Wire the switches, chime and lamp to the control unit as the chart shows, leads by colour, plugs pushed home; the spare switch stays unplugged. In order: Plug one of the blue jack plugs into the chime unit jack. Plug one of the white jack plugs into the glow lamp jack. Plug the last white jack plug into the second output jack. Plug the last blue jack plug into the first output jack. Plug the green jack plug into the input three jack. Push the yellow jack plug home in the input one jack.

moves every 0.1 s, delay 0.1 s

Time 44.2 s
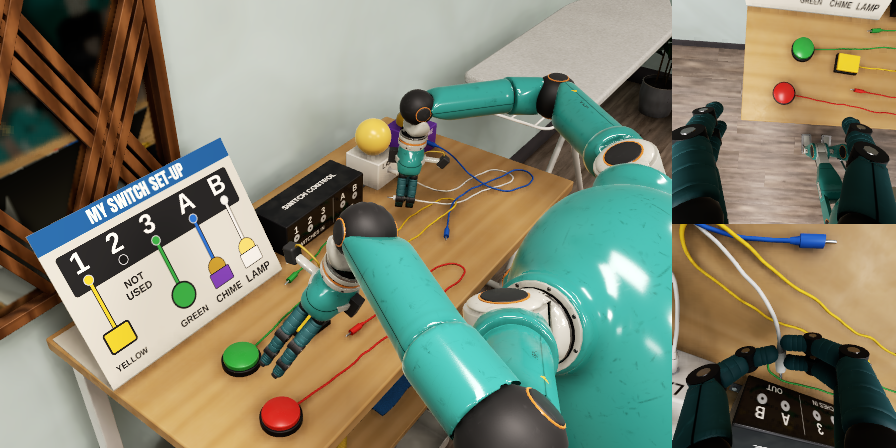C537 R534724571493600501482500402003t500486629i512505631m488507631e612668583 L486678425468592524561501580126t500575645i512426647m488426647e533628341

R483505501500527500500
R482505502500520499500
R479508506500513500500
R478510510500508500500
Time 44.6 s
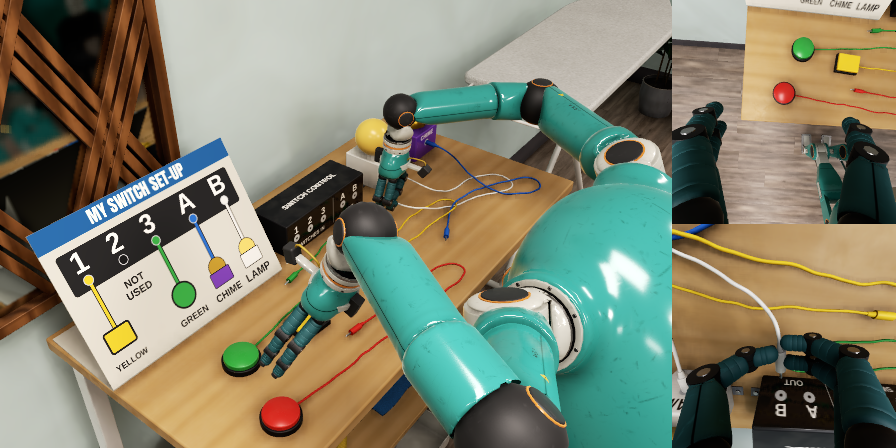C537 R526726571495600503449500414003t500486629i512505631m488507631e604670581 L486678425468592524561501580126t500575645i512426647m488426647e533628341

R480510510500504500500
R484508508501503500500
R491504505
R497501502
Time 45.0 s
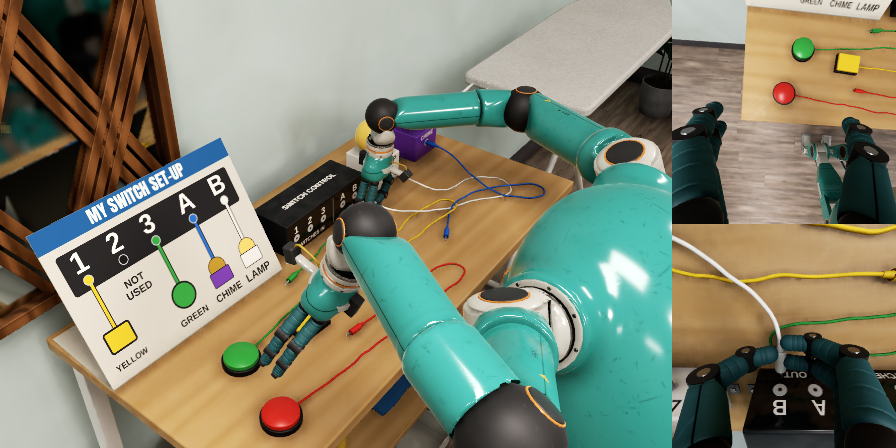C537 R518730575496600504443500418003t500486629i512505631m488507631e596673579 L486678425468592524561501580126t500575645i512426647m488426647e533628341

hold
hold
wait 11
R499500501
R497500503
